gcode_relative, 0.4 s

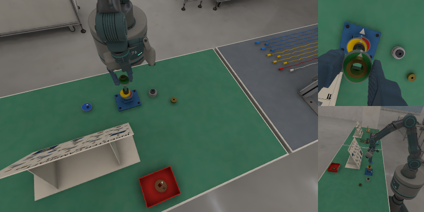R 436 -206 188, 2 10 -100, 30 95 10, 42. Base. Camera 828 -401 746, -33 34 -88, 62 78 7

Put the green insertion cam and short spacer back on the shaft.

G91 G1 X0.5 Y-0.1 Z-11.3 A0.0 B0.0 C0.0 S32.2
